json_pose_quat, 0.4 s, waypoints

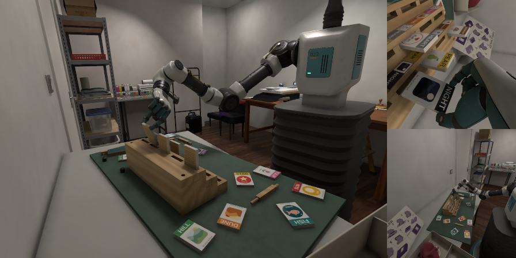R 659 -311 205, 75 -2 -66, -3 100 -7, 35, tips 16 11 124, 15 76 126, 6 45 63, -10 43 56, -22 42 51. Base. Camera 963 324 387, -59 -75 -29, -78 63 -4
{"arm": {"position": [0.659, -0.311, 0.205], "rotation": [0.409, -0.031, 0.912, -0.026], "gripper": 0.035, "thumb": [0.016, 0.011, 0.124], "index": [0.015, 0.076, 0.126], "middle": [0.006, 0.045, 0.063], "ring": [-0.010, 0.043, 0.056], "little": [-0.022, 0.042, 0.051]}, "base": [0.000, 0.000, 0.000]}

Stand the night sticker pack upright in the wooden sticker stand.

{"arm": {"position": [0.659, -0.308, 0.202], "rotation": [0.400, -0.051, 0.914, -0.038], "gripper": 0.020, "thumb": [0.017, 0.027, 0.123], "index": [0.016, 0.062, 0.123], "ring": [-0.011, 0.043, 0.056]}}
